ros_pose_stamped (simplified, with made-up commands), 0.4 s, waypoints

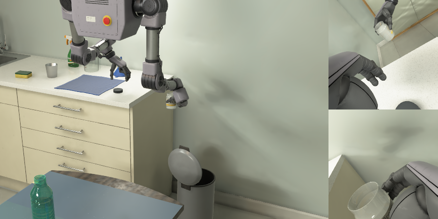R 461 -127 919, 30 81 -50, 90 -41 -12, 50, tips 13 13 124, 23 78 126, 5 77 126, -12 43 56, -28 40 51. L 479 235 997, 0 0 -100, -17 99 0, 82, tips 15 2 124, 25 -95 125, 5 -95 125, -11 -40 66, -27 -38 60. Base. Camera -1890 -1195 1859, 84 40 -36, 43 -90 1
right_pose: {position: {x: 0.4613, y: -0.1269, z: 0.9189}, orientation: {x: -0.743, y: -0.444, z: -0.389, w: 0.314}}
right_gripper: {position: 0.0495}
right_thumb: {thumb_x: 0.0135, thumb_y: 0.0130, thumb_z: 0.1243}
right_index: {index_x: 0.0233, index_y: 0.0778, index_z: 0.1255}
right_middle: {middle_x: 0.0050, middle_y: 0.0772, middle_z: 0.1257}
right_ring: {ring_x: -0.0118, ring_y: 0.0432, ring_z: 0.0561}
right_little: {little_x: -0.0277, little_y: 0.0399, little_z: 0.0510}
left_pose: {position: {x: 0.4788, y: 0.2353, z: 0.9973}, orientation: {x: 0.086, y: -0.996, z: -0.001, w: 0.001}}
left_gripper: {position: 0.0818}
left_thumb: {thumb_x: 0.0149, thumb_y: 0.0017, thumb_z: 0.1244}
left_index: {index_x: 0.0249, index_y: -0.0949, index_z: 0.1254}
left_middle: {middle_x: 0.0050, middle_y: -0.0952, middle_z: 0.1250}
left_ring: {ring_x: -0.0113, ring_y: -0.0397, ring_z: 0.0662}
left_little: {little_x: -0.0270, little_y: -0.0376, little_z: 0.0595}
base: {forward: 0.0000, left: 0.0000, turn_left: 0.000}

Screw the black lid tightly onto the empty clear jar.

right_pose: {position: {x: 0.4839, y: -0.0083, z: 0.9863}, orientation: {x: -0.602, y: -0.579, z: -0.378, w: 0.399}}
right_gripper: {position: 0.0352}
right_thumb: {thumb_x: 0.0192, thumb_y: 0.0611, thumb_z: 0.1084}
right_index: {index_x: 0.0214, index_y: 0.0527, index_z: 0.1194}
right_middle: {middle_x: 0.0050, middle_y: 0.0527, middle_z: 0.1167}
right_ring: {ring_x: -0.0117, ring_y: 0.0432, ring_z: 0.0561}
right_little: {little_x: -0.0275, little_y: 0.0400, little_z: 0.0509}
left_pose: {position: {x: 0.4788, y: 0.2354, z: 0.9974}, orientation: {x: 0.086, y: -0.996, z: 0.000, w: 0.001}}
left_thumb: {thumb_x: 0.0151, thumb_y: 0.0016, thumb_z: 0.1245}
left_index: {index_x: 0.0245, index_y: -0.0949, index_z: 0.1253}
left_middle: {middle_x: 0.0050, middle_y: -0.0957, middle_z: 0.1250}
left_ring: {ring_x: -0.0113, ring_y: -0.0397, ring_z: 0.0663}
left_little: {little_x: -0.0270, little_y: -0.0376, little_z: 0.0596}
base: {forward: 0.0000, left: -0.0003, turn_left: 0.000}
